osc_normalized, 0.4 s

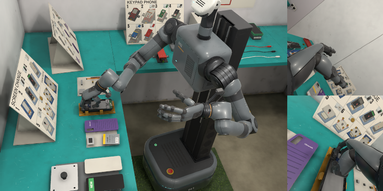R 612 -78 32, -1 1 -100, 95 -32 -2, 6, tips 17 30 108, 25 61 109, 6 44 74, -13 40 66. L 390 318 380, 60 -79 10, -80 -60 -1, 96, tips 17 13 122, 29 -106 124, 6 -107 125, -18 -107 121. Base. Camera 855 1019 1164, -33 -66 -68, -92 39 7

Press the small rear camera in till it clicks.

[-0.107, -0.128, 0.151, 0.027, -0.203, -0.017, 0.77, 0.000, 0.000, 0.000, 0.000, -0.006, -0.007, 0.000, 0.000, 0.000, 0.000, 0.000, 0.000, 0.000, 0.000, 0.000, 0.000, 0.000, 0.000, -1.00, 0.000, 0.000, 0.000, 0.000, 0.000, 0.000, 0.000, 0.000, 0.000, 0.000, 0.000, 0.000, 0.000, 0.000, 0.000]
